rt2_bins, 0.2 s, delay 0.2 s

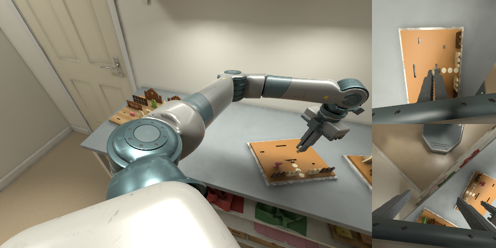R 601 -25 300, 0 0 -100, 0 100 0, 128. L 674 275 97, -2 0 -100, -14 -99 0, 5. Base. Head 69 43. Camera 87 79 602, 26 68 -68, 93 -36 0

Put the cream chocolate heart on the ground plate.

0 128 128 128 128 128 128 0 136 120 118 129 126 124 255 128 128 128 128 128
